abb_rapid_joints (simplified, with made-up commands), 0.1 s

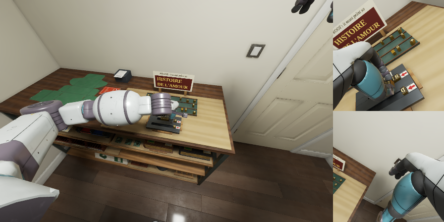R joints 113 56 -55 108 -102 105 -134, 630 -289 583, 0 0 -100, 100 0 0, 119, tips 21 -14 152, 30 130 154, 6 130 155. L joints 73 45 -76 127 30 -84 75, 589 70 83, 1 -2 -100, -100 6 -1, 3, tips 21 -41 153, 24 -73 155, 9 -55 79. Torso joints 531. Base. Head 12 47. Camera 153 16 626, 66 14 -74, 20 -98 0
T_ROB_R: MoveAbsJ [113.5,56.2,-54.7,108.2,-101.6,104.7,-134.4], v10, fine, tool0;
T_ROB_R: g_MoveTo 119.0;
T_ROB_R: Set_thumb [21.3,-13.6,151.9];
T_ROB_R: Set_index [30.0,129.6,153.6];
T_ROB_R: Set_middle [5.7,130.3,154.5];
T_ROB_L: MoveAbsJ [72.7,45.2,-75.8,126.6,30.3,-83.7,74.7], v10, fine, tool0;
T_ROB_L: g_MoveTo 2.6;
T_ROB_L: Set_thumb [21.1,-41.2,153.1];
T_ROB_L: Set_index [24.2,-73.1,155.4];
T_ROB_L: Set_middle [9.0,-55.3,78.7];
Set_torso [530.6];
Set_base [0.0,0.0,0.0];
Set_head [11.7,47.3];

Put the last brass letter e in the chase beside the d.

T_ROB_L: MoveAbsJ [71.9,43.7,-76.3,128.4,28.7,-89.9,79.6], v150, fine, tool0;
T_ROB_L: g_MoveTo 0.0;
T_ROB_L: Set_thumb [22.5,-52.7,150.1];
T_ROB_L: Set_index [26.0,-61.3,151.8];
T_ROB_L: Set_middle [9.0,-55.3,78.5];
Set_base [0.2,0.0,0.0];
